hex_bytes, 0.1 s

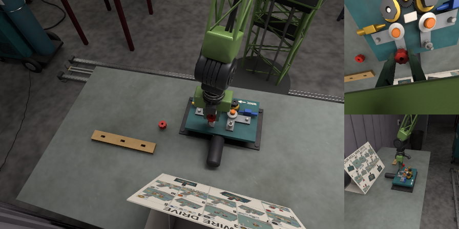R 70 697 422, 0 100 0, 96 0 -27, 31. Base. Camera 1648, -8 84 54, 100 10 0

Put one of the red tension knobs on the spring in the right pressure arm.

800800800800800800D00800800800
